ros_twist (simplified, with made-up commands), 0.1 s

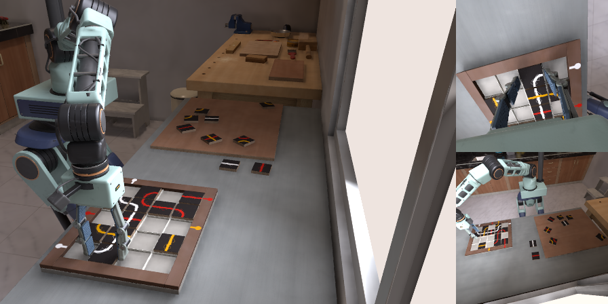R 401 -541 39, 0 1 -100, -100 -1 0, 64. Base. Camera 761 -1087 573, -17 88 -45, 98 19 2

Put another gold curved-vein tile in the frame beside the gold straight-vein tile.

twist: {linear: {x: 0.002, y: 0.015, z: 0.085}, angular: {x: 0.00, y: 0.00, z: 0.00}}
gripper: {position: 0.070}
cmd_vel: {linear: {x: 0.000, y: 0.000}, angular: {z: 0.00}}
